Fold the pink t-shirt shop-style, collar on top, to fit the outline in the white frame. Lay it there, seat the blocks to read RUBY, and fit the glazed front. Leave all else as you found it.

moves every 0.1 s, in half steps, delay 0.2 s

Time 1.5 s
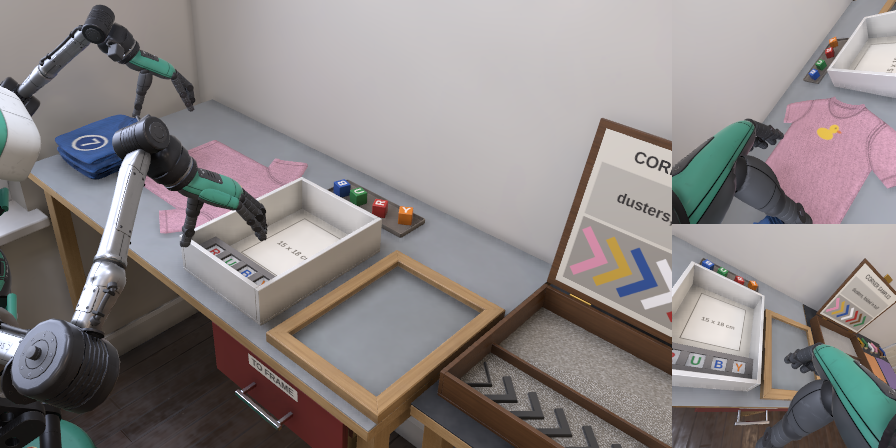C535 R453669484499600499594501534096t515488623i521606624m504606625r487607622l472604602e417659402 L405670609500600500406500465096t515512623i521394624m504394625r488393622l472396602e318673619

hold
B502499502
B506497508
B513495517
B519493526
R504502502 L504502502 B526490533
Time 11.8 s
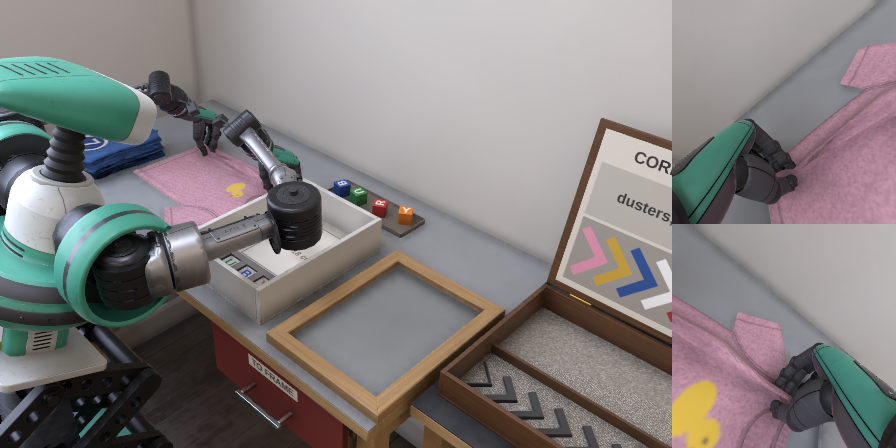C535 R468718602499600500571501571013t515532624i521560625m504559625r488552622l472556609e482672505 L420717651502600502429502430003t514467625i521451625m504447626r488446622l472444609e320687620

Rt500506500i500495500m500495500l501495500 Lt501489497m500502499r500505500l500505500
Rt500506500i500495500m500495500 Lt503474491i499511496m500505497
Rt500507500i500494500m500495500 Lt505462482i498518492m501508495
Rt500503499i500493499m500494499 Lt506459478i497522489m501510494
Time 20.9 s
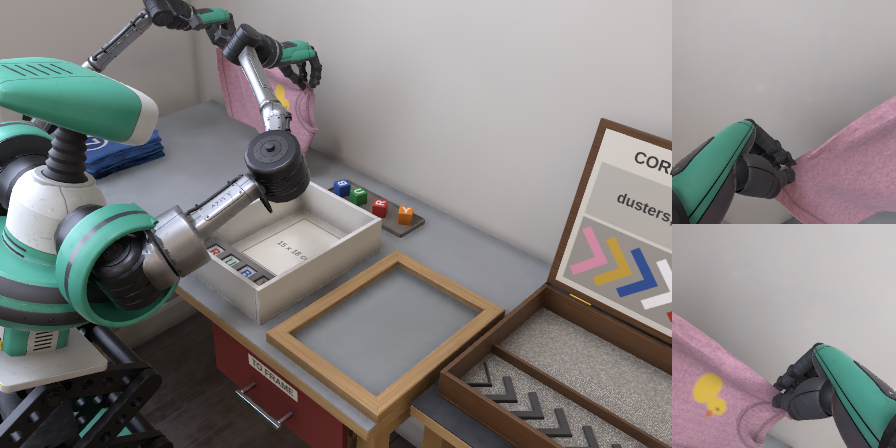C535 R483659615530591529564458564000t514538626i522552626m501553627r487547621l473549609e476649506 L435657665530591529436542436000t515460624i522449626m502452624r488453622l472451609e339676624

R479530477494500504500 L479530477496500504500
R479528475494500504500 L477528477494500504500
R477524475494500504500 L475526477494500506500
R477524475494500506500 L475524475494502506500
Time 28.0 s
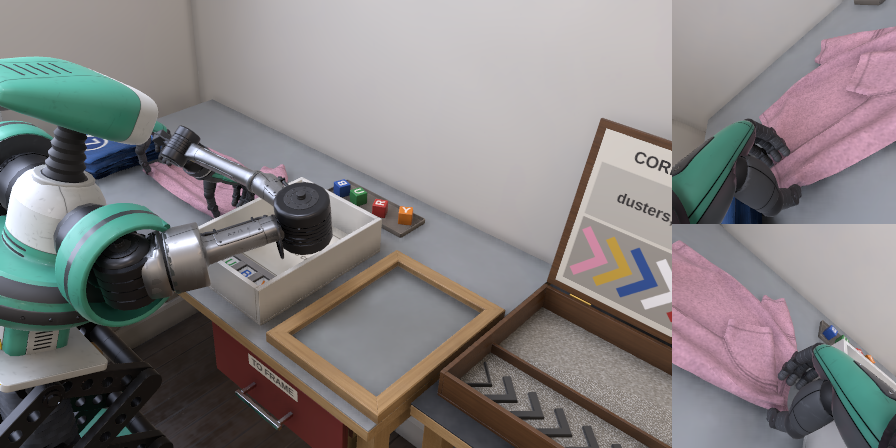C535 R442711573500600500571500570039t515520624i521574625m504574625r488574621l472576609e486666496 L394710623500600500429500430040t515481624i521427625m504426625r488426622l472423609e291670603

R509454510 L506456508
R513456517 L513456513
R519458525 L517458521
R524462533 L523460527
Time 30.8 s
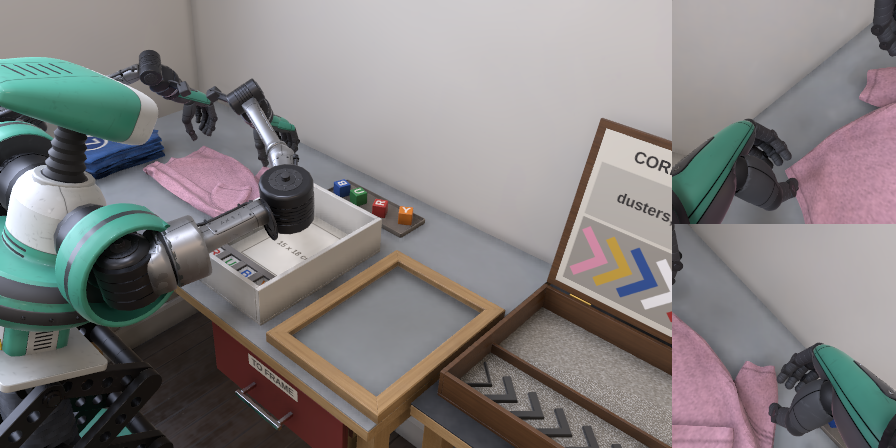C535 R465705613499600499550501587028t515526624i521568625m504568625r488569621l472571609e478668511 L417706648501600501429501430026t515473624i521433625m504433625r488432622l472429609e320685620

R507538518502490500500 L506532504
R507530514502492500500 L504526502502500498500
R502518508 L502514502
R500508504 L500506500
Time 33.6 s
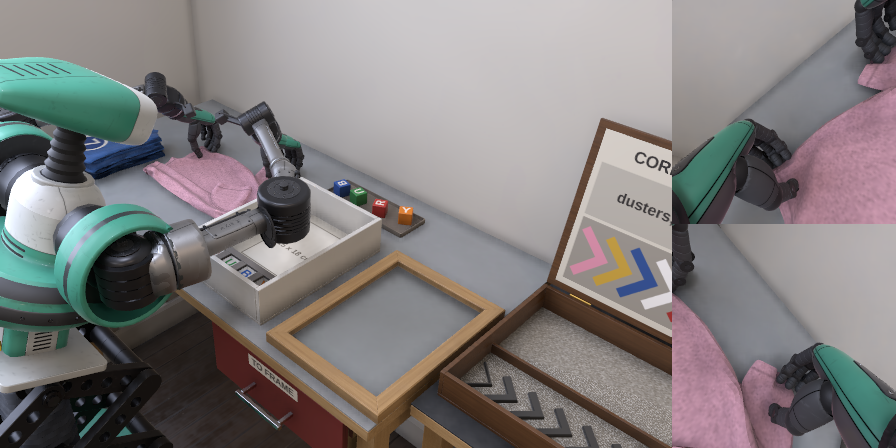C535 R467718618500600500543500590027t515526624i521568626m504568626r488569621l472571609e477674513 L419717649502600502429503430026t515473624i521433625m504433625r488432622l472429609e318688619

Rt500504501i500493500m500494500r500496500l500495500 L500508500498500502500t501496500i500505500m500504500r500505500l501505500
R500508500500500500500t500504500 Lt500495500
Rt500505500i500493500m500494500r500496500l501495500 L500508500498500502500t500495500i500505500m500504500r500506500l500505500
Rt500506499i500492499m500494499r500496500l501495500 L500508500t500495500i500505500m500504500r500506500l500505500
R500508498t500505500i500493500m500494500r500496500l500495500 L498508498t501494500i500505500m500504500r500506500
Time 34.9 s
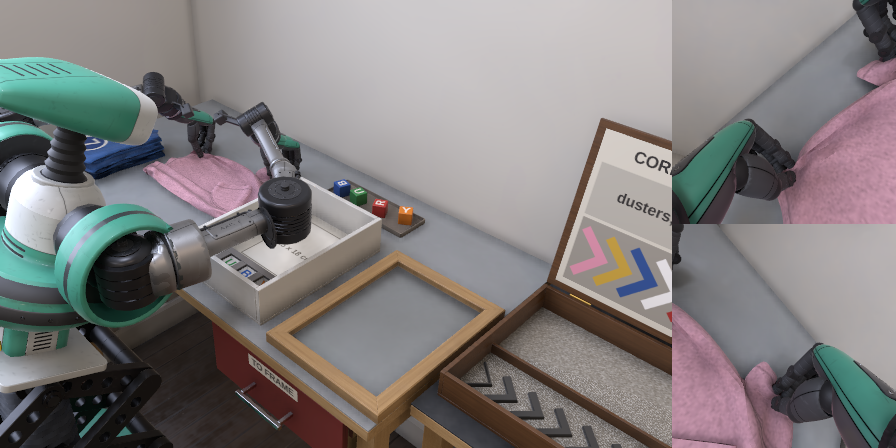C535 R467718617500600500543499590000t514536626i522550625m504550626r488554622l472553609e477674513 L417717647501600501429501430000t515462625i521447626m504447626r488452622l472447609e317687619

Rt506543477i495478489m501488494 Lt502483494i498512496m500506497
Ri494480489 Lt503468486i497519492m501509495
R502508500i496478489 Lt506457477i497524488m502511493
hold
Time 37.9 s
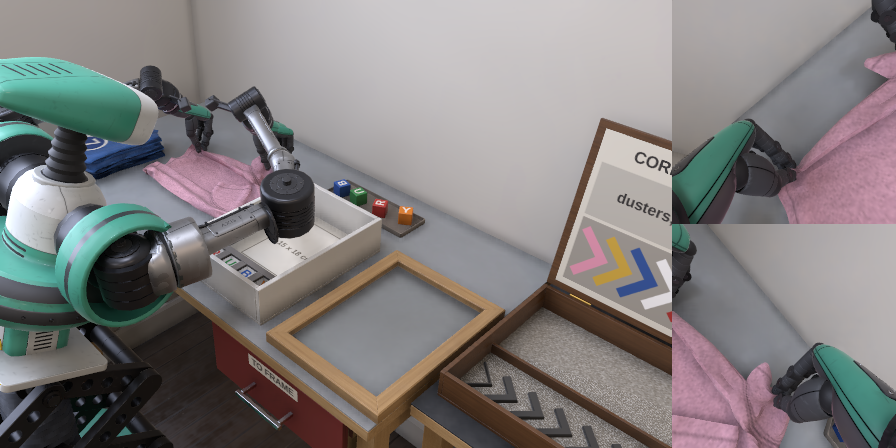C535 R462706612500600500543500590000t513538625i521549625m506550626r488547621l473549609e479669509 L416712646501600502429502430000t516460625i522449626m508449626r488453622l472451609e316686618

R475488473 L489494489504500496500
R475492473 L488494491504500496500
R477496475 L489496491
R479496479500502500500 L492496492502500498500
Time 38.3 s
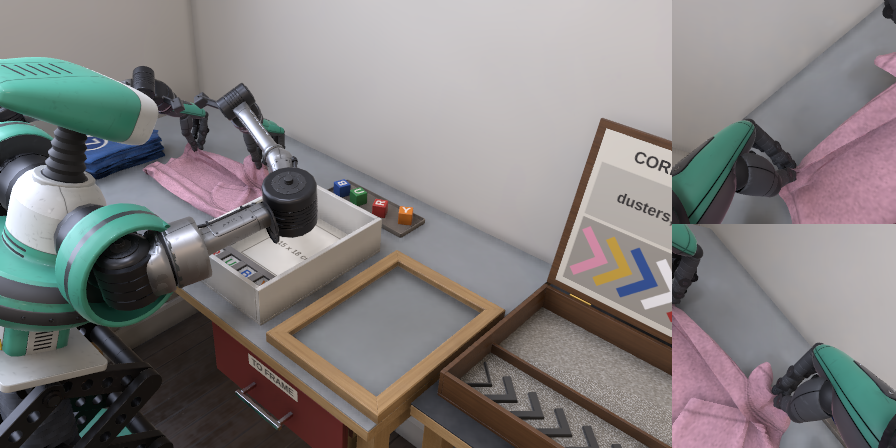C535 R457703607500600500545500589000t513538625i521549625m506550626r488547621l473549609e480667507 L414710644504600504429506430000t516460625i522449626m508449626r488453622l472451609e311684617

R487498487 L496498494
L496500498
hold
hold
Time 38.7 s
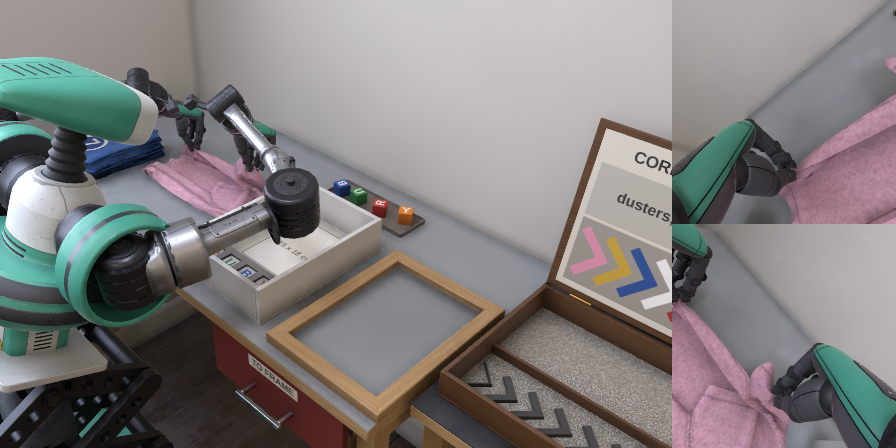C535 R454703603500600500546500589000t513538625i521549625m506550626r488547621l473549609e481666506 L412710643506600506429508430000t516460625i522449626m508449626r488453622l472451609e309683616

hold
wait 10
R496492494502502500500 L498498498502500498500
R491484488504502500500 L496496496504500498500
R489478485506504498500 L492494494504500496500
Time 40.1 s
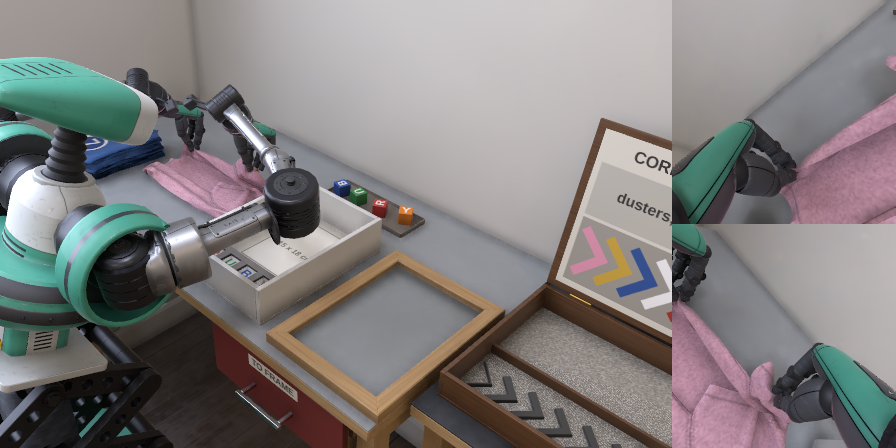C535 R454703603500600500546500589000t513538625i521549625m506550626r488547621l473549609e481666506 L412710643506600506429508430000t517461625i522449626m508449626r488453622l472451609e309683616

R487478483506504498500 L492494492504500496500
R483484479506504498500 L490496493504500496500
R481492477506504498500 L489498491506500494500
R481502477506504496500 L490500493506500494500
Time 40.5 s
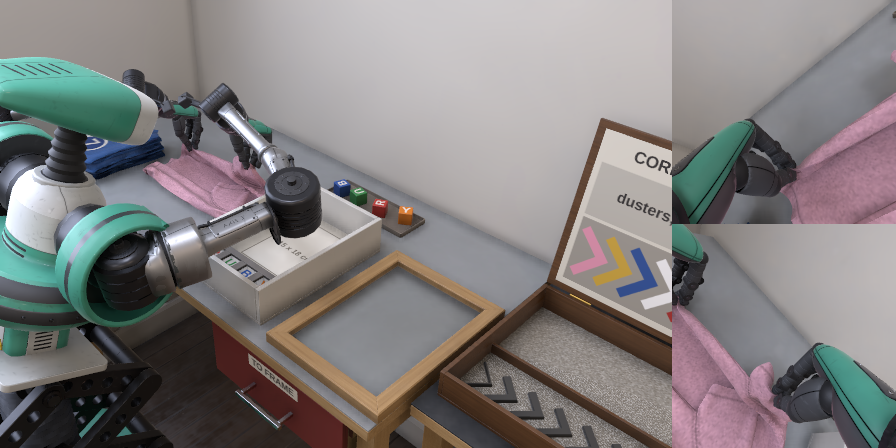C535 R452699601501600503548496588000t513538625i521549625m506550626r488547621l473549609e482665504 L411709642508599508429511430000t517461625i522449626m508449626r488453622l472451609e307681615

R481506477506504496500 L490504493506500494500
R481512477506504496500 L490506493504500496500
R481516479506502496500 L490506493504500496500
R481520481506502496500 L492504494504500496500
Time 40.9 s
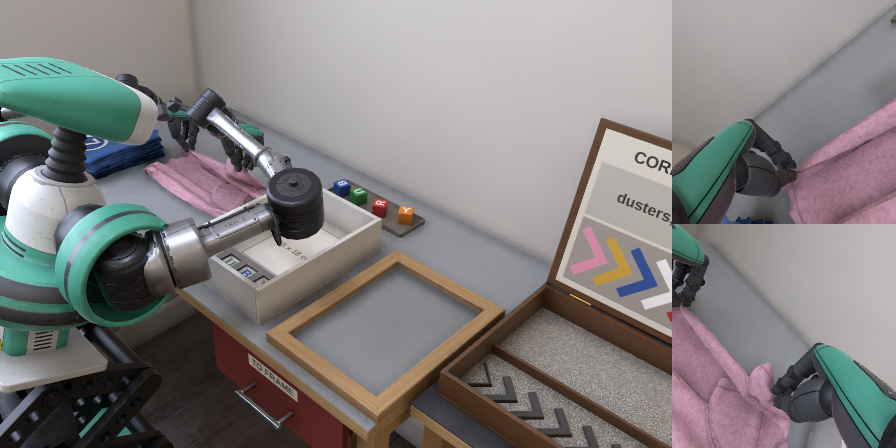C535 R448699596504600508550491586000t513538625i521549625m506550626r488547621l473549609e483664502 L409709640512598512430518431000t517461625i522449626m508449626r488453622l472451609e301678611

R485518483504502498500 L494504496
R491512490 L496502498502500498500
hold
hold
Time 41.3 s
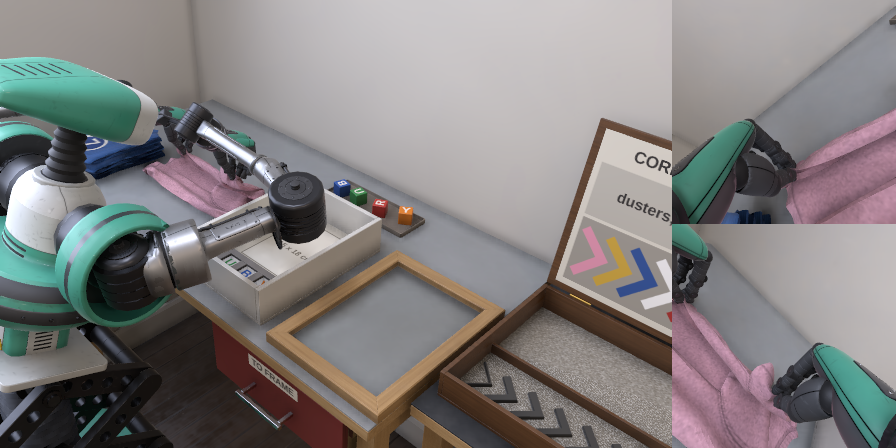C535 R445703592507599512551487585000t513538625i521549625m506550626r488547621l473549609e484666501 L408710640514598514430520431000t516461625i522449626m508449626r488453622l472451609e299676610

hold
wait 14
R500498498502500500500
hold
hold
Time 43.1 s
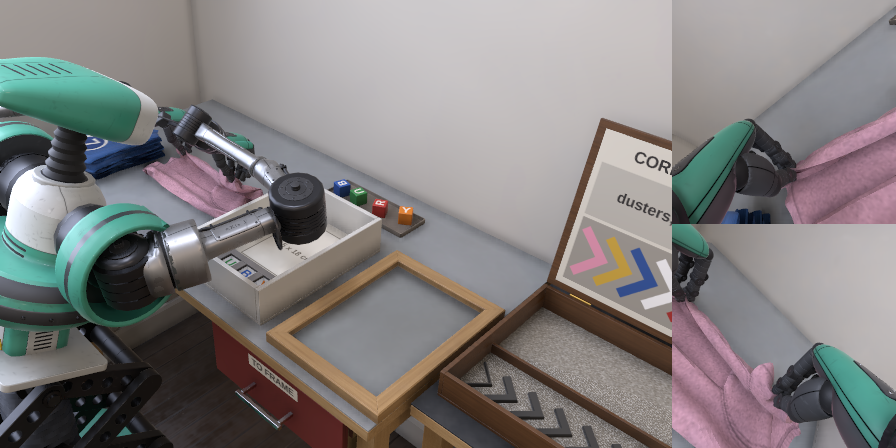C535 R444703592507599511551487585000t513538625i521549625m506550626r488547621l473549609e484666501 L408710640515598515430521431000t516461625i522449626m508449626r488453622l472451609e298676609

R500500500
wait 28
R498504498502500498500 L498502498
R496510496504500498500
R494514492506500496500 L498504498502500498500
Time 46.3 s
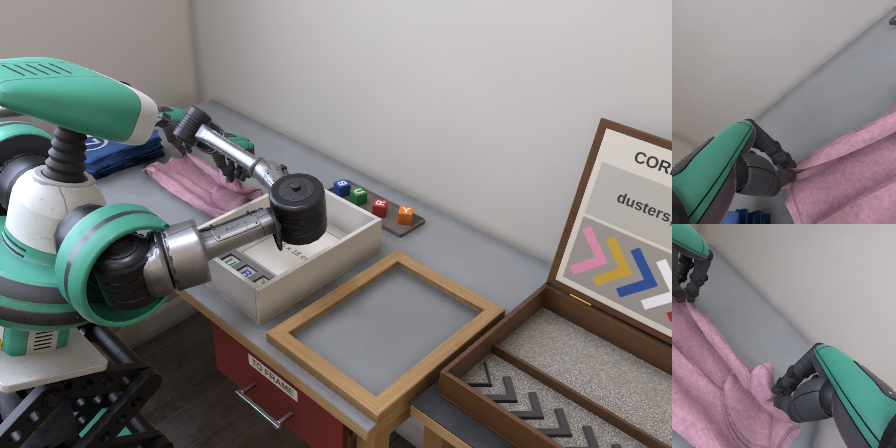C535 R444703592507599512551486585000t513539625i522549625m506550626r488547621l473549609e484666501 L408710640515598515430521431000t516461625i522449626m508449626r488453622l472451609e298676609

R494516492508500496500 L498504500
R494518492508500494500 L498506498502500498500
R494518492508500496500 L500504498502500498500
R494516494506500496500 L500504498
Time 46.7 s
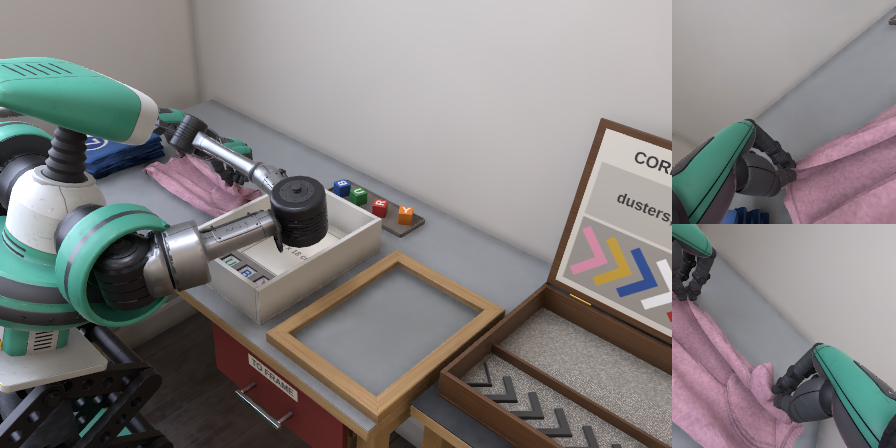C535 R443706591510598517551481584000t513539625i521549625m506550626r488547621l473549609e484667500 L407711639516597516431522432000t516461625i522449626m508449626r488453622l472451609e297675609

R494512494506500498500 L498504500
L498502500
R498502498
hold
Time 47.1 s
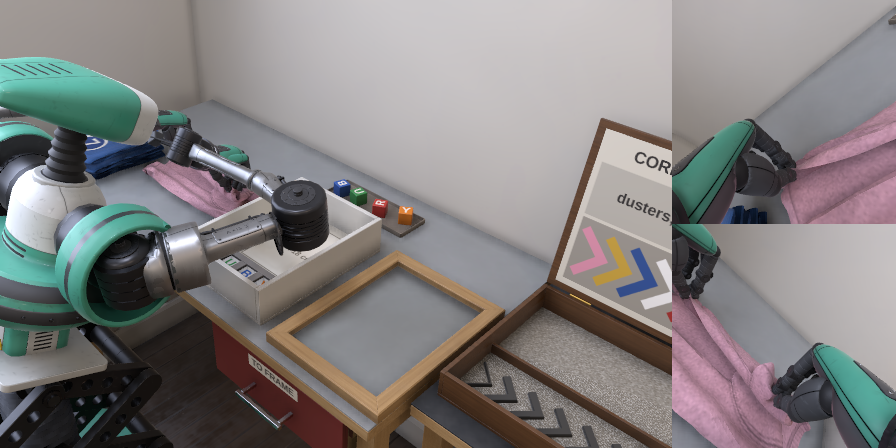C535 R442709590512597521550476583000t513539625i521549625m506550626r488547621l473549609e485669499 L407712639517597517431523432000t516461625i522449626m508449626r488453622l472451609e297675608

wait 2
Rt507540478 Lt504460478
Rt505527487i498489495m498496496r499507501l498507501 Lt502473487i498512494m496505496r499493501l498494501
Rt503500497i500509500m498513499r499517502l497516502 Lt499500497i499491500m496488499r499480502l498484502
Rt502480500i500524500m499524500r499528502l499523501 Lt499521500i500477500m498481500r499471501l501474500
Rt503476501i500522499m500522500r501519500l501517499 Lt499525500i499478499m499477500r501481499
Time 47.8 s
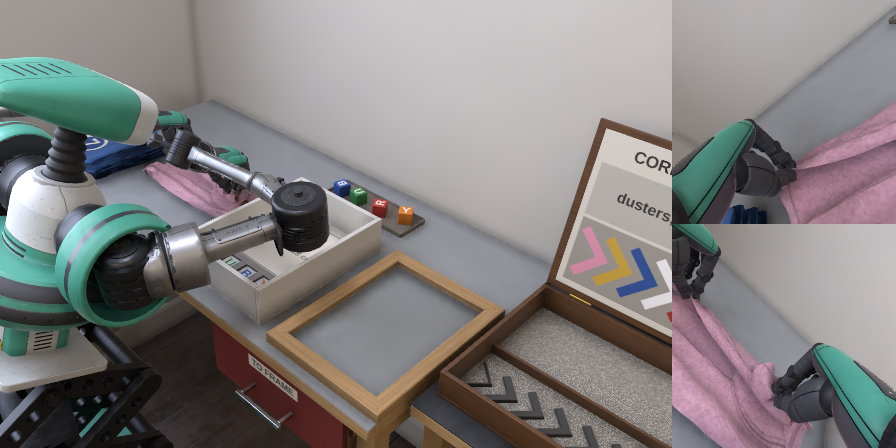C535 R442710590512597521550476583000t512539624i521551626m504551625r487551622l472553610e485669500 L407712639517597517431523432000t516460624i522447626m506448626r487449622l471447610e297675608

Rt501480501i500518499m500514500r501508498l502509499 Li499483499m499485500r501490498
Rt500493500i500506500m500505500r501504498l501507499 Lt500507500i499494500m499494500l501495499
Rr500503499 Li500499500m500499500
Rt500501500
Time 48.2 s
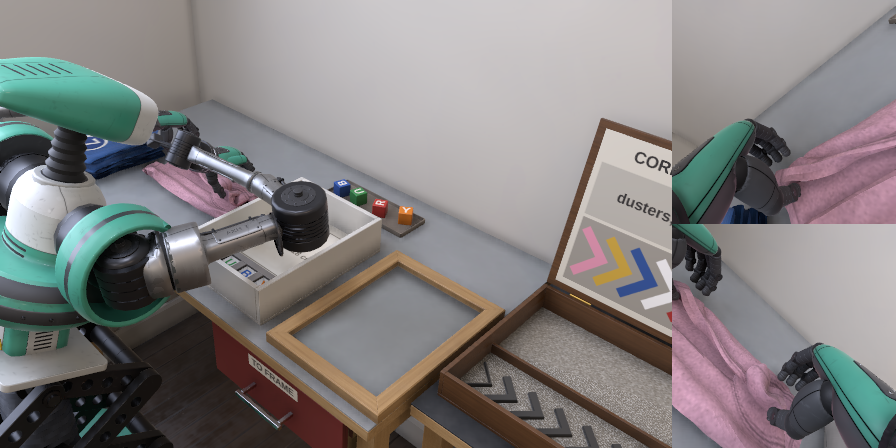C535 R442710590512597521550476583043t515518624i521576625m504576625r488573622l472574610e485669499 L407712639517597517431523432044t515482624i521424625m504424625r487425622l472424610e297675608

Lt500499500
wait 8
R502494504496502502500 L500494498
R505488510490504505500 L498488496498500502500
R505482516486506509500 L496482496496500504500
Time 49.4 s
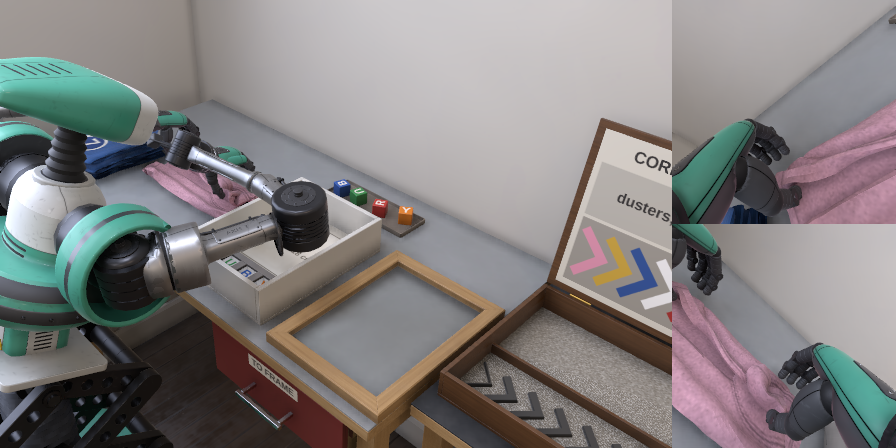C535 R442710590512597521550476583043t515518624i521576626m504576625r488576621l472578609e485669500 L407712639517597517431523432043t515482624i521424625m504424625r487424622l473422609e297675608

R505482518483508511500 L496480498494500506500
R505484520481508513500 L498478500494502506500
R505486522481508513500 L500476500494504504500
R505490524479508513500 L500476500496504504500
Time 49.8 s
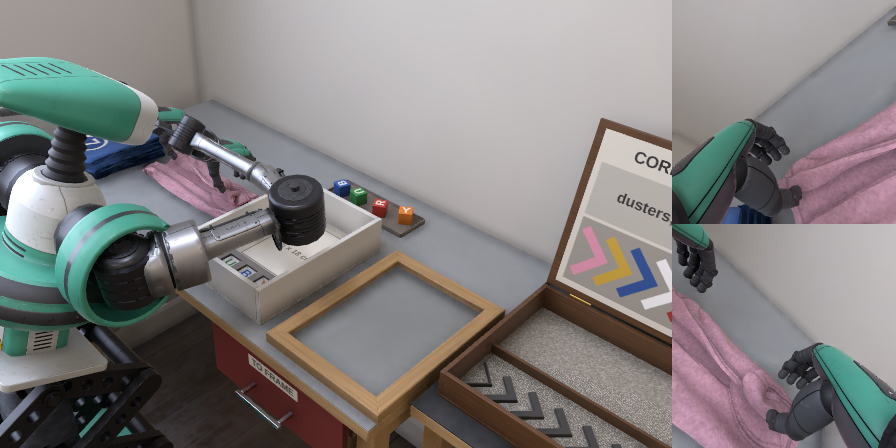C535 R443707593507599510556488582043t515518624i521576626m504576625r488576621l472578609e482667504 L407709639514598514430519431043t515482624i521424625m504424625r487424622l473422609e298676609

R505494524479510513500 L500474500496506504500
R505500526479510515500 L500474504496508504500
R505508526481510517500 L498474504496508504500
R503514524481510517500 L498474504496508504500
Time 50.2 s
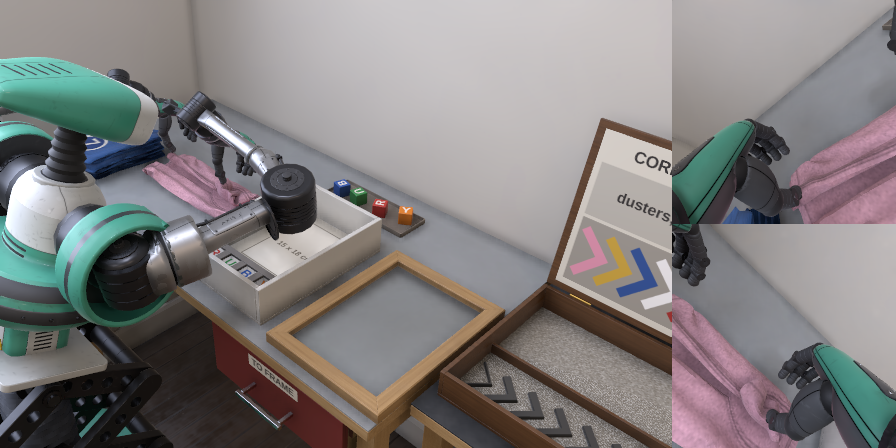C535 R444705597497600495561506579043t515518624i521576626m504576625r488576621l472578609e478665511 L406704639511599510427515433043t515482624i521424625m504424625r487424622l473422609e300676611

R503518520483510515500 L500474504498508504500
R501520512487508511500 L500476506498508502500
R500522504492504506500 L498478506498508502500
R500520500 L498480504498506502500
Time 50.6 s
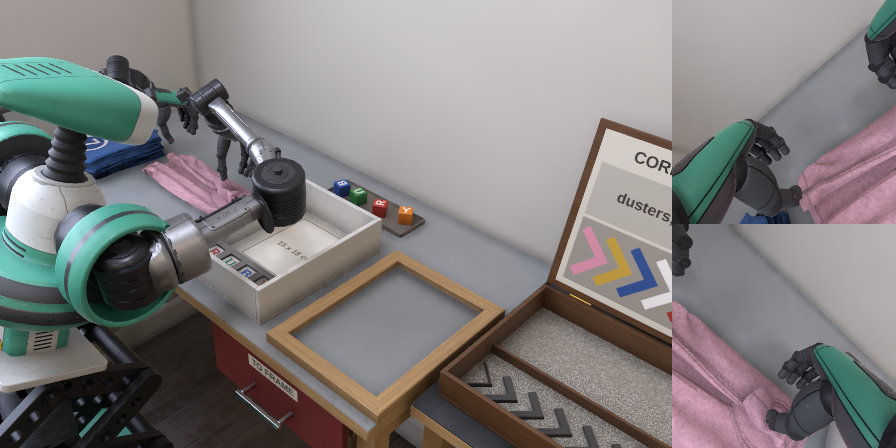C535 R444708602485597483565523573043t515518624i521576626m504576625r488576621l472578609e474667517 L406699640509599508423512437043t515482624i521424625m504424625r487424622l473422609e302677612

R498520498 L500484504498504502500
L500490502498502502500
R500506498
hold
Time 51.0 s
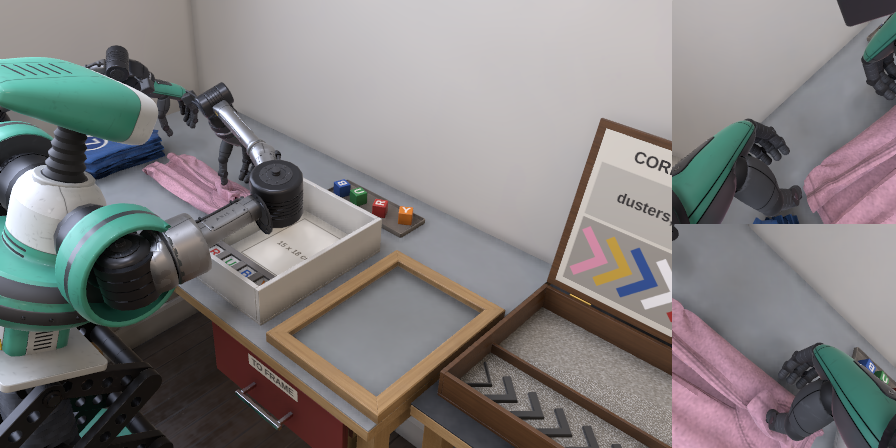C535 R444712602483597481565525572043t515518624i521576626m504576625r488576621l472578609e474669517 L406696641508600506420510440043t515482624i521424625m504424625r487424622l473422609e303678613

hold
hold
R496500498 L500500500
R492500494
R488500491
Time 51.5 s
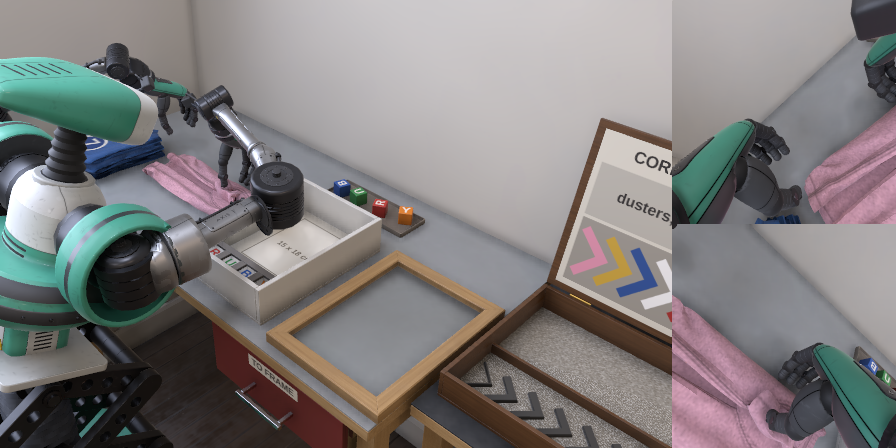C535 R444712602483597481565525572043t515518624i521576626m504576625r488576621l472578609e474669517 L406695641508600505420509440043t515482624i521424625m504424625r487424622l473422609e303678613

R485502489498502500500
R485502487
R483504487
R483504487
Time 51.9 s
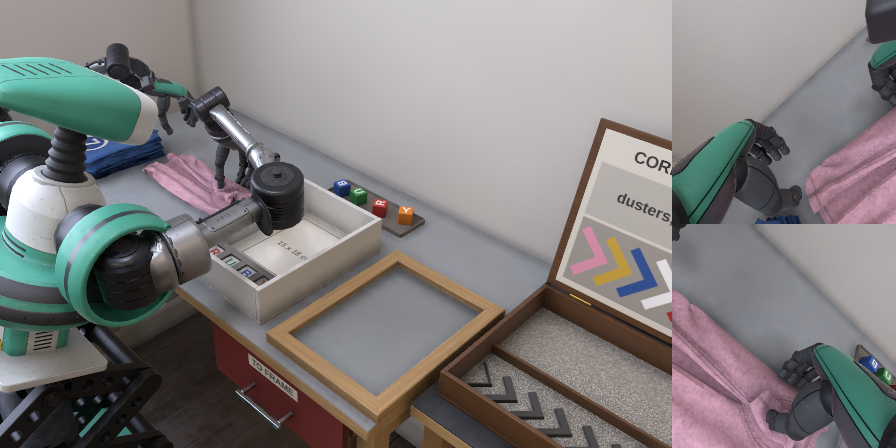C535 R442713600483597481566526571043t515518624i521576626m504576625r488576621l472578609e474669517 L406695641508600505420509440043t515482624i521424625m504424625r487424622l473422609e303678613

R483504485
R483502483
R483502483
R483500483
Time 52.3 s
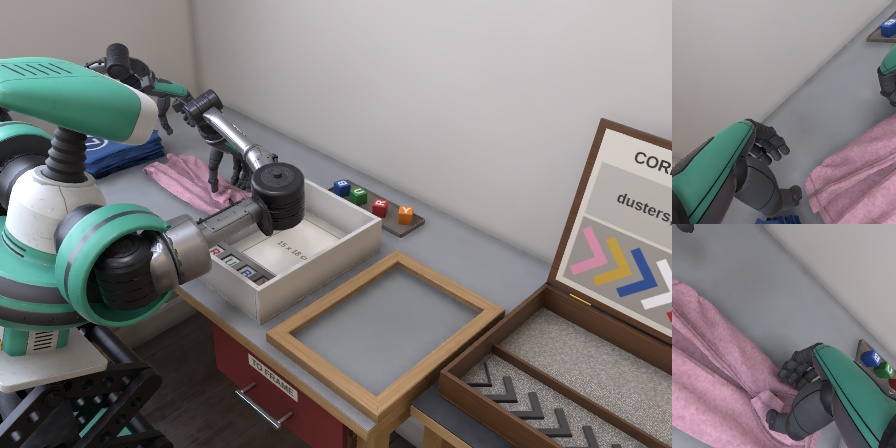C535 R438714597483597481566526571043t515518624i521576626m504576625r488576621l472578609e475669516 L406695641508600505420509440043t515482624i521424625m504424625r487424622l473422609e303678613

R483500485
R481498485
R483498485
R485498485
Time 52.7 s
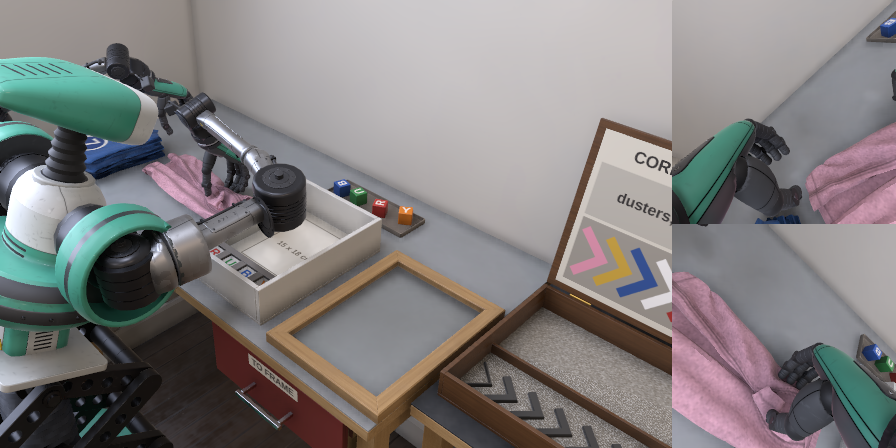C535 R435714594483597481566526571043t515518624i521576626m504576625r488576621l472578609e475669516 L406695641508600505420509440043t515482624i521424625m504424625r487424622l473422609e303678613

R487500487
R487500489
R489500491
R494500494
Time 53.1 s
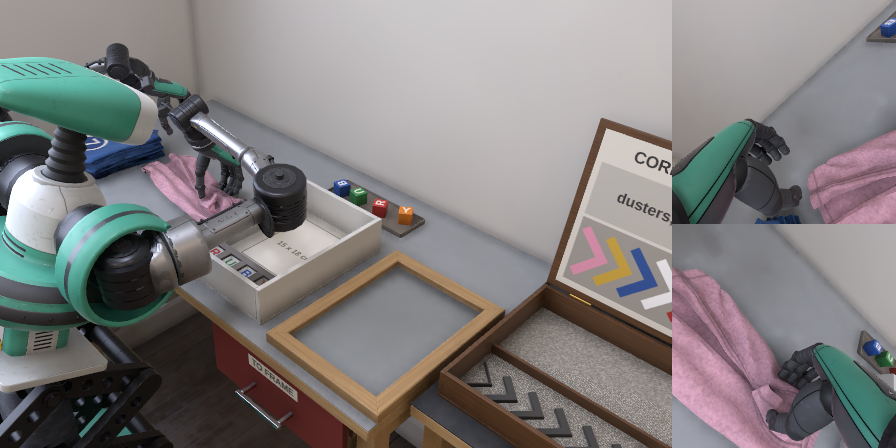C535 R432714591483597481566526571043t515518624i521576626m504576625r488576621l472578609e475669515 L406695641508600505420509440043t515482624i521424625m504424625r487424622l473422609e303678613

hold
hold
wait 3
R504500502
R508500506502498502500
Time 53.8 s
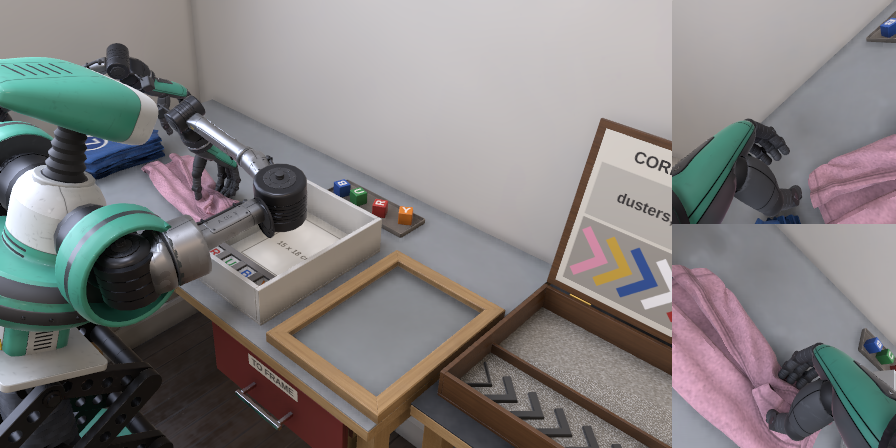C535 R431714590483597480566526571043t515518624i521576626m504576625r488576621l472578609e475669515 L406695641508600505420509440043t515482624i521424625m504424625r487424622l473422609e303678613

R512500507
R514500509
R517500511
R517498513
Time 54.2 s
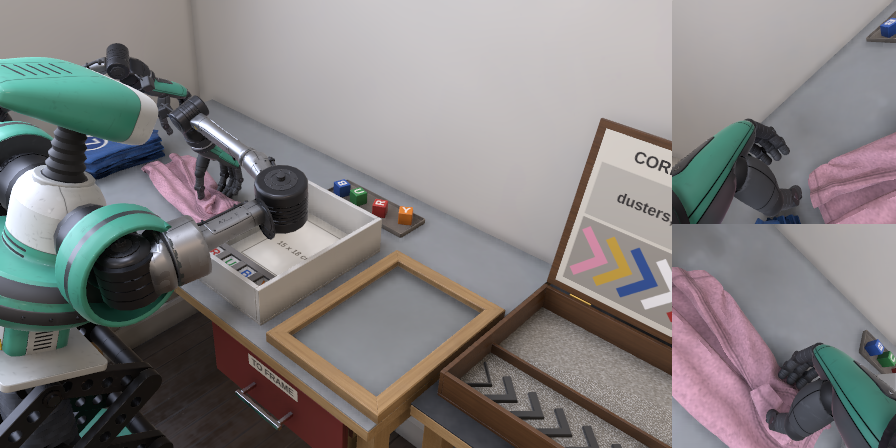C535 R433714592482597481565526572043t515518624i521576626m504576625r488576621l472578609e476670515 L406695641508600505420509440043t515482624i521424625m504424625r487424622l473422609e303678613

R517494515
R517492513
R516488509502500498500
R514482507504500496500
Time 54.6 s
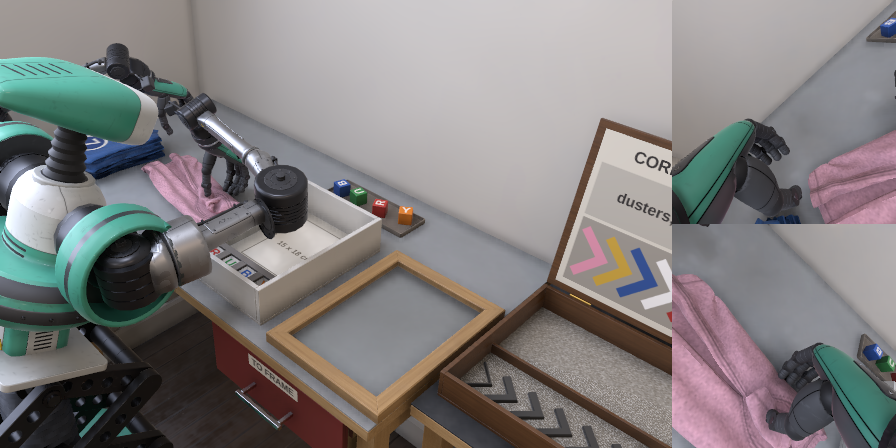C535 R436713594482597481565526572043t515518624i521576626m504576625r488576621l472578609e476670515 L406695641508600505420509440043t515482624i521424625m504424625r487424622l473422609e303678613

R510476505506500496500
R506472502506500496500
R504472500508500494500
R502472498508500492500
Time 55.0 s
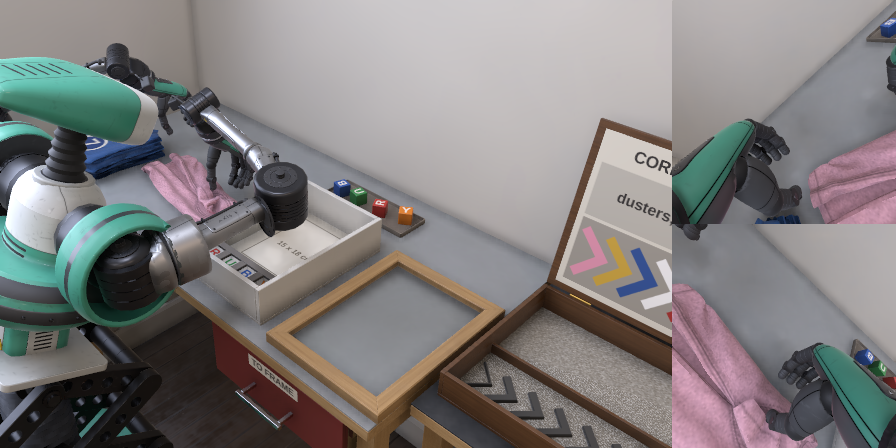C535 R439709596485598484565522572043t515518624i521576626m504576625r488576621l472578609e476667514 L406695641508600505420509440043t515482624i521424625m504424625r487424622l473422609e303678613

R500472496510500491500
R498472494510500491500
R500474494510500493500
R500476494508500494500
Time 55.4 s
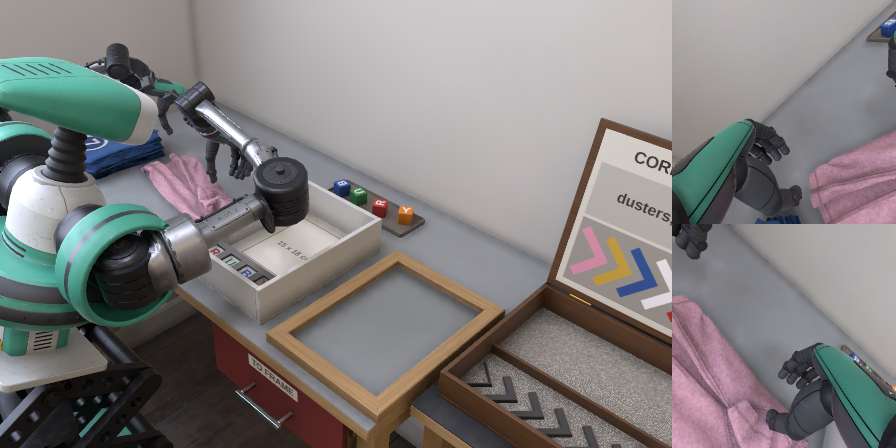C535 R439704595491599490566514574043t515518624i521576626m504576625r488576621l472578609e476664513 L406695641508600505420509440043t515482624i521424625m504424625r487424622l473422609e303678613

R502476494508500494500
R500478492508500492500
R502480492508500494500
R500482494506500494500
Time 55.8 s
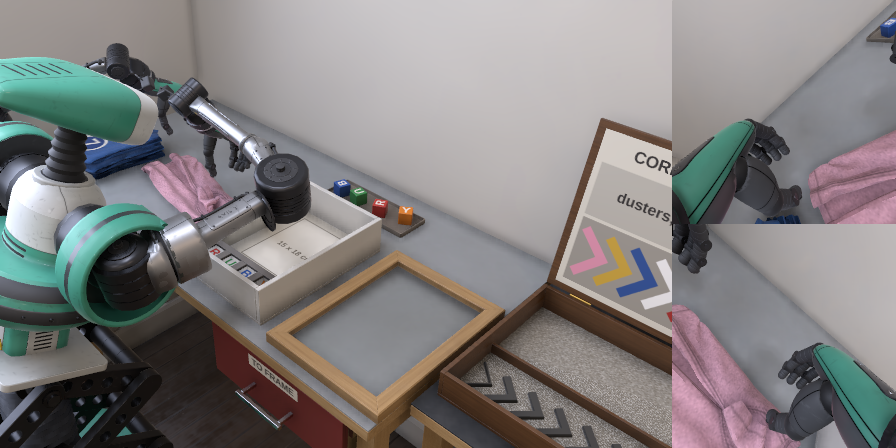C535 R440699594495600496567506574043t515518624i521576626m504576625r488576621l472578609e477662511 L406695641508600505420509440043t515482624i521424625m504424625r487424622l473422609e303678613

R502482494506500496500
R500484496504500496500
R500490496
hold
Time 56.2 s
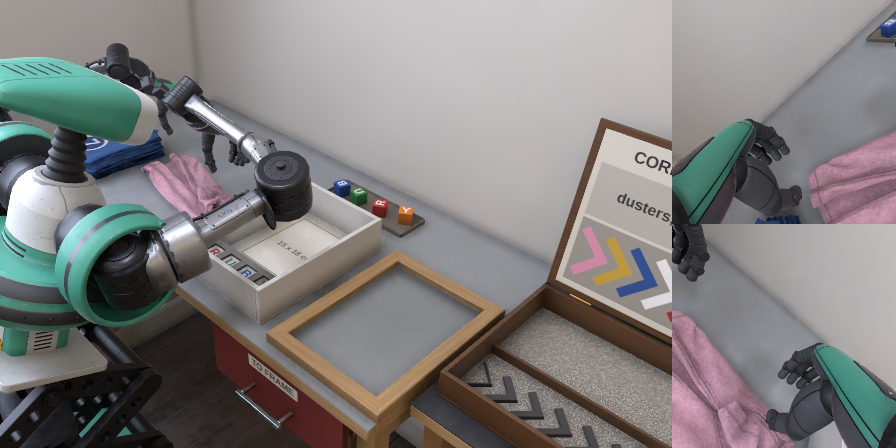C535 R440696593499600500567501574043t515518624i521576626m504576625r488576621l472578609e477660510 L406695641508600505420509440043t515482624i521424625m504424625r487424622l473422609e303678613

hold
hold
R494498502t500505500i500495500m500495500r500495500l500496500 L502498502500506500500t500495500i500505500m500505500r500505500l500505500
R486498505500498500500 L502498502500510500500
R480498507502496500500t500504500i500495500m500495500r500495500l501496500 L504500504498514502500i500505500m500505500r500505500l500505500
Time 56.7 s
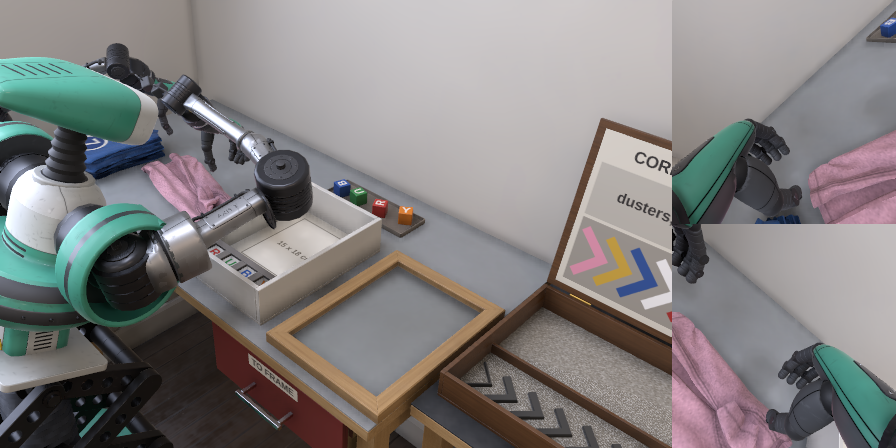C535 R440695593499600500567501574041t515519624i521574626m504575625r488575621l472577609e477660510 L406695641507600505420509441041t515481624i521425625m504425625r487425622l473423609e303678613

R478498507t500503500m500499500l501497500 L504500504498516502500t500496500i500504500m500504500r500503500l500503500
R476496507500496498500t501512497i500493498m500497499l500498500 L506498504498518502500t500492498i500504499m500502499r500502500
R476496509500496498500t500501500i500498500m500499500 L506498504500518502500t500499500i500501500m500501500
R472496509500494500500t500506499i500496500m500497500 L506500504498520502500t500497500i500502500m500502500l500501500
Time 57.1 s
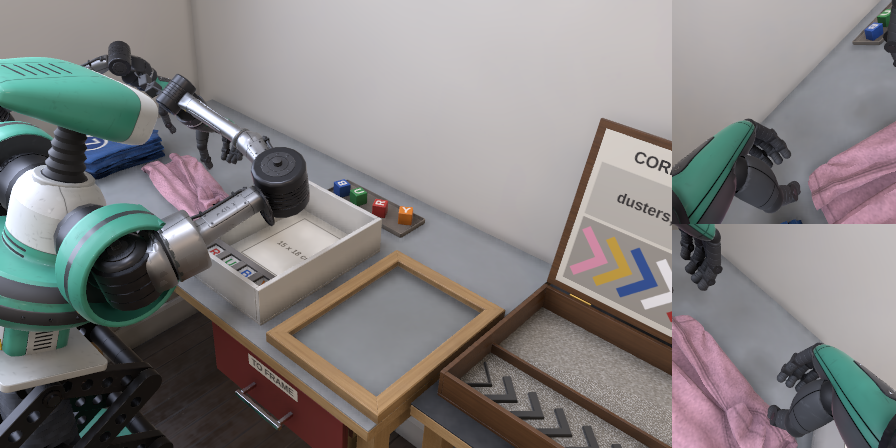C535 R436695595500600500565500576028t516527624i521568625m504570625r488570621l473572609e475659512 L407695641507600504414507450028t515474624i521432625m504431625r488430622l473428609e305678614

R475498511t499495502i500503501m500500501 L506500506498522502500t501489497i500506499m500504499
R473498511500494500500t499496501 L506500504498524502500t500498500i500501500m500501500
R471498512500494500500 L506500504498524502500t499505501i500497500m500498500
R469498512500494500500 L506500504498524502500t499508502i500496501
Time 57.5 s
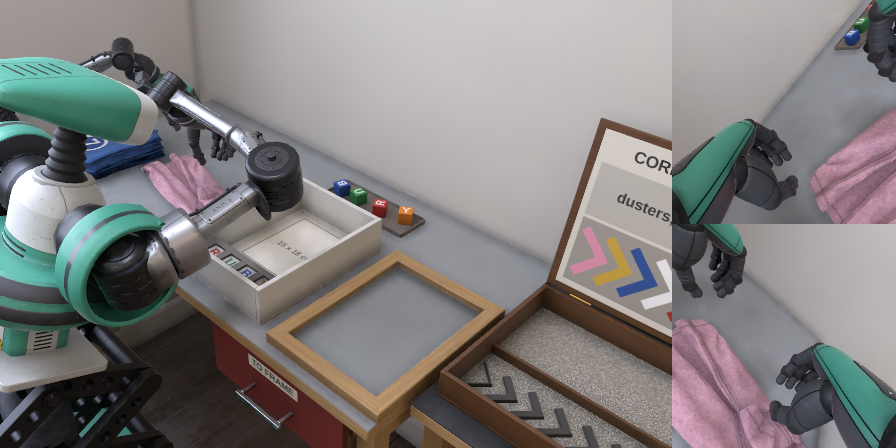C535 R430695597500600500563500578028t515526624i521568625m504569626r488570621l472572609e472658516 L408695642505600501407505464017t516467622i521436624m504434624r488431622l473429609e307680615

R469498514500494500500 L506500504498524502500e514502507
R467498514500494500500 L506500502498526502500
R467498514500494500500 L504500502498526502500
R467500514500494500500 L504500502498528504500
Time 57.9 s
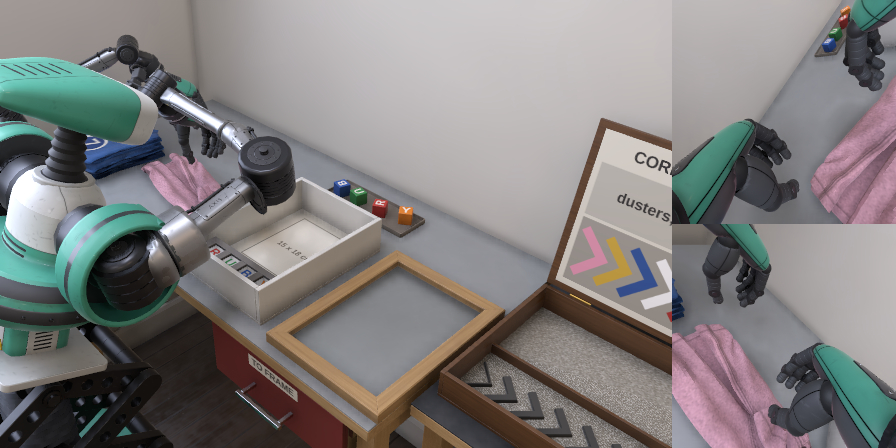C535 R424694600500600500559500581030t515524624i521569626m504569626r488570621l472572609e469658520 L410696643504600499402503481028t515474624i521432625m504431625r488431622l473429609e311681617

R467500516502494500500 L504500504498528504500
R467500516502494500500 L504500502498528504500
R465500516502492500500 L502502500498528502500
R463500518502492498500e477490515 L500500500498530502500
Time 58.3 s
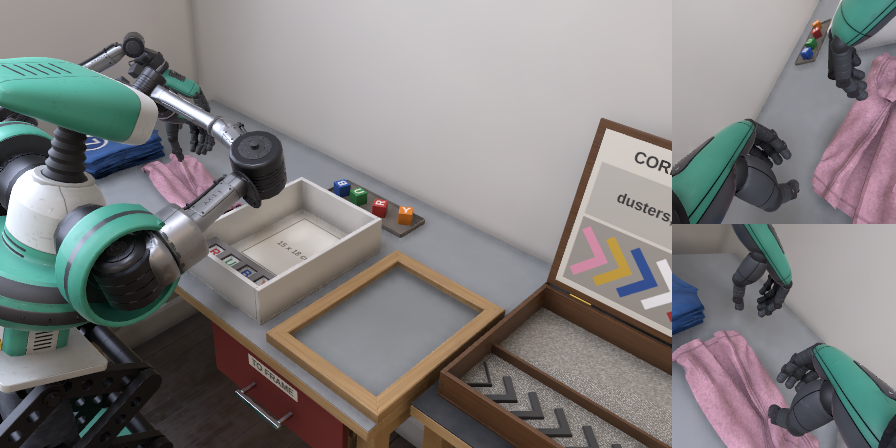C535 R417694603500600500556500583030t515524624i521569626m504569626r488570621l472572609e464657524 L410696643501600497400501500028t515475624i521432625m504431625r488431622l473429609e316683619

R463502518502492498500e471474514 L500500500498530502500
R461504518502492498500e469468512 L500500500498530502500
R461504518502492500500e470470510 L500504498500528500500
R463506520502492500500e471484514 L502504498500528500500
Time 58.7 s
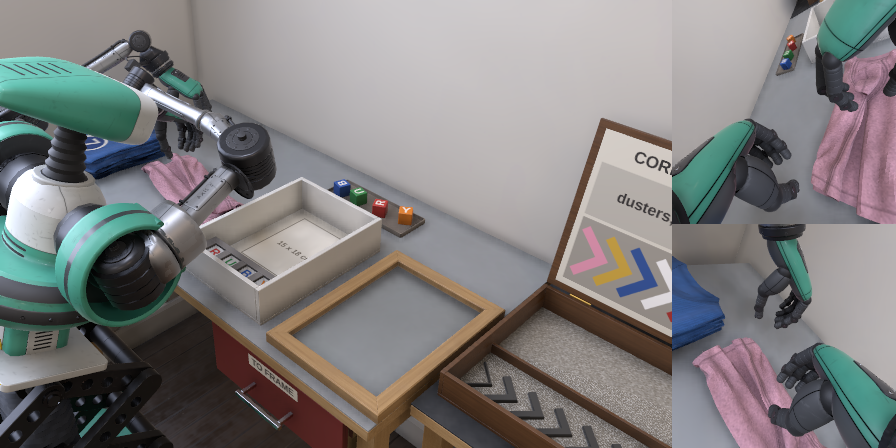C535 R410695607502600501551498586030t515524624i521569626m504569626r488570621l472572609e459653527 L410696643499600496402500521028t515475624i521432625m504431625r488431622l473429609e321684620

R465506520502492500500 L502502498500528500500
R465506520502492500500 L502502496498530500500
R465508518504492500500 L500504496498528502500
R469508518504492500500 L500504496498528502500
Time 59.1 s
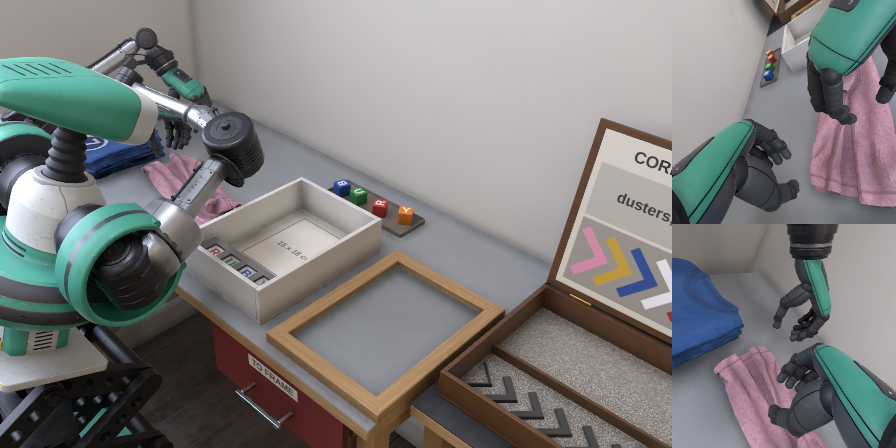C535 R403696611502600502546497589030t515524624i521569626m504569626r488570621l472572609e453651530 L411697643498600496408500540028t515475624i521432625m504431625r488431622l473429609e326685622

R471508518502492500500 L500504496500528502500
R475510517502492498500 L500506496500526500500
R477510517502492498500 L502506496500526500500
R483512515502494500500 L500506496498524500500
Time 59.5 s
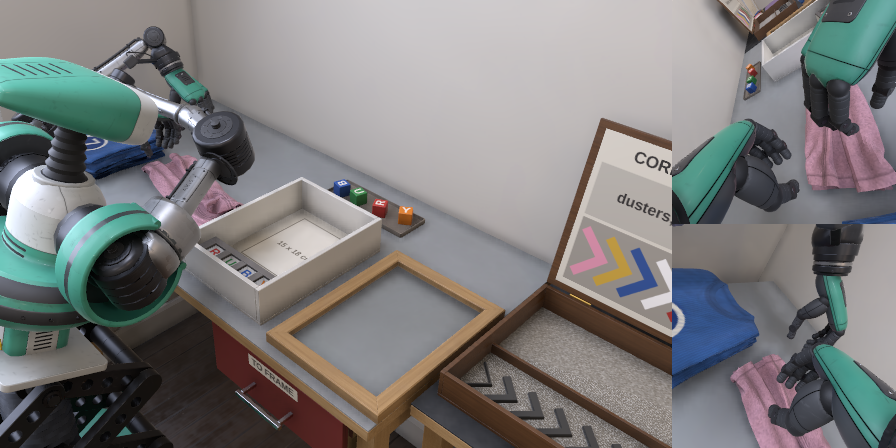C535 R397698615502600504541495591030t515524624i521569626m504569626r488570621l472572609e448653533 L411698642496600496418500557028t515475624i521432625m504431625r488431622l473429609e331686622

R485512515502496500500 L502506494498524502500
R489516515502496500500 L500508494500524502500
R487518513502496500500 L500508494500524500500
R489522511502498500500 L500510496500522500500
